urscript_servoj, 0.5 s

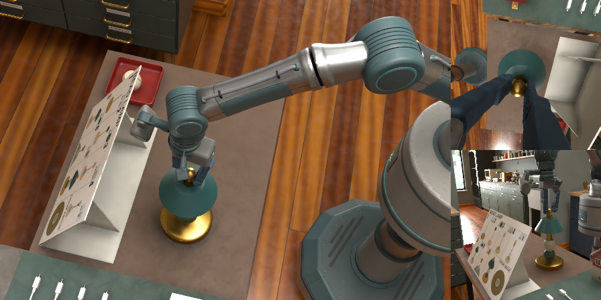R joints -44 50 66 1 63 118, 527 483 1031, -1 1 -100, 96 27 -1, 26. Torso joints 260. Base. Camera 187 976 2241, 22 -43 -88, -81 -58 8
servoj([-0.7656, 0.8772, 1.1600, 0.0173, 1.1053, 2.0588])
rq_move(182)
set_torso([0.260])
set_base([0.000, 0.000, 0.0000])

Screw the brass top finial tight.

servoj([-0.7592, 0.8679, 1.1770, 0.0090, 1.1019, 2.5794])
rq_move(151)
set_base([0.000, 0.000, -0.0001])
